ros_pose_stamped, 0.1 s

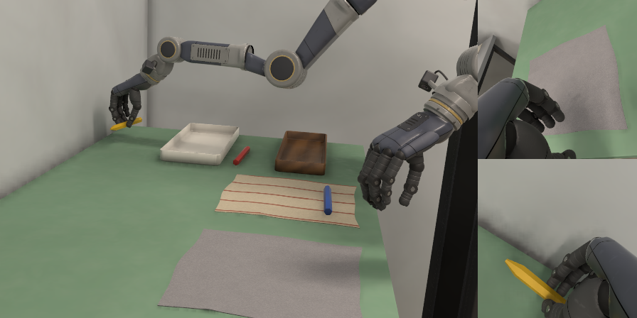R 594 -566 841, 6 -5 -100, 82 -56 8, 11, tips 16 32 124, 21 59 125, 4 58 125, -13 55 122, -27 55 109. L 356 265 894, 2 0 -100, -99 17 -2, 35, tips 15 -21 125, 21 -72 125, 4 -72 125, -13 -73 122, -28 -74 109. Base. Camera 895 944 1176, -38 -89 -27, -93 38 5
right_pose: {position: {x: 0.5937, y: -0.5662, z: 0.8409}, orientation: {x: 0.884, y: 0.466, z: 0.018, w: 0.035}}
right_gripper: {position: 0.0107}
right_thumb: {thumb_x: 0.0159, thumb_y: 0.0325, thumb_z: 0.1241}
right_index: {index_x: 0.0211, index_y: 0.0587, index_z: 0.1252}
right_middle: {middle_x: 0.0037, middle_y: 0.0576, middle_z: 0.1253}
right_ring: {ring_x: -0.0129, ring_y: 0.0549, ring_z: 0.1222}
right_little: {little_x: -0.0272, little_y: 0.0548, little_z: 0.1087}
left_pose: {position: {x: 0.3559, y: 0.2648, z: 0.8944}, orientation: {x: -0.645, y: 0.764, z: -0.009, w: 0.007}}
left_gripper: {position: 0.0355}
left_thumb: {thumb_x: 0.0148, thumb_y: -0.0214, thumb_z: 0.1247}
left_index: {index_x: 0.0206, index_y: -0.0717, index_z: 0.1253}
left_middle: {middle_x: 0.0038, middle_y: -0.0721, middle_z: 0.1251}
left_ring: {ring_x: -0.0127, ring_y: -0.0726, ring_z: 0.1221}
left_little: {little_x: -0.0280, little_y: -0.0743, little_z: 0.1093}
base: {forward: 0.0000, left: 0.0000, turn_left: 0.000}

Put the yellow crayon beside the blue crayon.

right_pose: {position: {x: 0.5717, y: -0.5430, z: 0.8698}, orientation: {x: 0.884, y: 0.467, z: 0.016, w: 0.033}}
right_gripper: {position: 0.0000}
right_thumb: {thumb_x: 0.0163, thumb_y: 0.0465, thumb_z: 0.1197}
right_index: {index_x: 0.0207, index_y: 0.0507, index_z: 0.1224}
right_middle: {middle_x: 0.0040, middle_y: 0.0549, middle_z: 0.1238}
right_ring: {ring_x: -0.0126, ring_y: 0.0528, ring_z: 0.1214}
right_little: {little_x: -0.0271, little_y: 0.0548, little_z: 0.1087}
left_pose: {position: {x: 0.3559, y: 0.2648, z: 0.8944}, orientation: {x: -0.645, y: 0.764, z: -0.010, w: 0.007}}
left_gripper: {position: 0.0357}
left_thumb: {thumb_x: 0.0149, thumb_y: -0.0212, thumb_z: 0.1247}
left_index: {index_x: 0.0205, index_y: -0.0717, index_z: 0.1253}
left_middle: {middle_x: 0.0038, middle_y: -0.0727, middle_z: 0.1251}
left_ring: {ring_x: -0.0127, ring_y: -0.0721, ring_z: 0.1221}
left_little: {little_x: -0.0280, little_y: -0.0745, little_z: 0.1093}
base: {forward: -0.0001, left: 0.0000, turn_left: 0.000}
